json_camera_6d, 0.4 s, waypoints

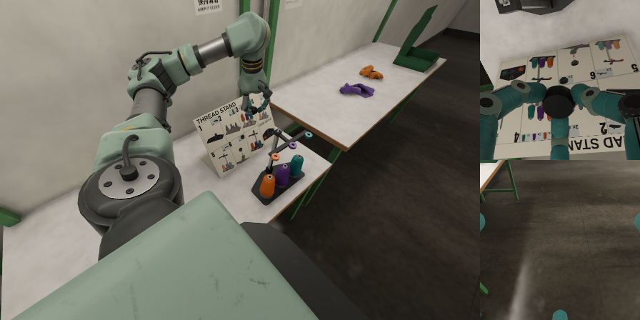R 638 262 67, 74 -22 63, 40 91 -15, 142, tips 0 -82 147, 71 41 147, -71 41 147. L 46 -184 643, 7 57 82, -54 71 -45, 25, tips 0 20 146, 19 -12 146, -17 -10 146. Base. Head 50 50. Camera 712, 0 -64 -77
{"right": {"position": [0.638, 0.262, 0.067], "rotation": [0.540, -0.360, -0.761, 0.397, 0.906, -0.147], "gripper": 0.142, "thumb": [0.000, -0.082, 0.147], "index": [0.071, 0.041, 0.147], "middle": [-0.071, 0.041, 0.147]}, "left": {"position": [0.046, -0.184, 0.643], "rotation": [0.836, 0.415, -0.359, -0.544, 0.708, -0.449], "gripper": 0.025, "thumb": [0.000, 0.020, 0.146], "index": [0.019, -0.012, 0.146], "middle": [-0.017, -0.010, 0.146]}, "base": [0.000, 0.000, 0.000], "head": [0.873, 0.872]}

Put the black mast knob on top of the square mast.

{"right": {"position": [0.638, 0.262, 0.067], "rotation": [0.539, -0.360, -0.761, 0.398, 0.906, -0.147], "gripper": 0.142, "thumb": [0.000, -0.082, 0.147], "index": [0.071, 0.041, 0.147], "middle": [-0.071, 0.041, 0.147]}, "left": {"position": [0.128, -0.147, 0.622], "rotation": [1.000, 0.009, -0.030, -0.024, 0.833, -0.552], "gripper": 0.010, "thumb": [0.000, 0.002, 0.137], "index": [-0.005, 0.002, 0.131], "middle": [0.004, 0.001, 0.134]}, "base": [0.000, 0.000, 0.000], "head": [0.873, 0.872]}
